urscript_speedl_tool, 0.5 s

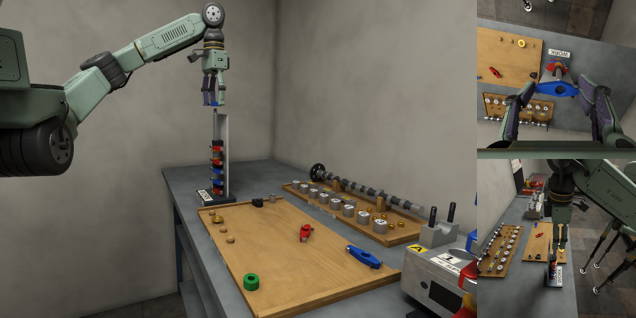R -76 -15 839, 0 100 0, -52 0 85, 76. Base. Camera 327, 0 21 98, 100 0 0

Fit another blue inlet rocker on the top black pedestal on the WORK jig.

speedl(in_tool([-0.002, -0.001, 0.043, 0.00, 0.00, 0.03]), a=5)
rq_move(103)
set_base([0.000, 0.000, 0.000])
